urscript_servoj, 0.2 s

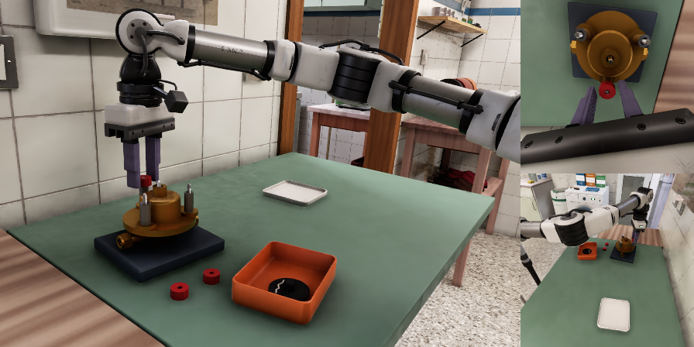R joints 16 99 -86 69 -83 97 -136, 831 198 976, 0 0 -100, -16 99 0, 35. Torso joints 608. Base. Camera 322 626 1183, 53 -80 -29, -83 -56 5
servoj([0.2855, 1.7346, -1.5002, 1.2020, -1.4430, 1.6966, -2.3676])
rq_move(174)
set_torso([0.608])
set_base([0.000, 0.000, 0.0000])

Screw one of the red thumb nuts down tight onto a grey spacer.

servoj([0.2853, 1.7276, -1.4896, 1.2021, -1.4520, 1.7039, -2.7261])
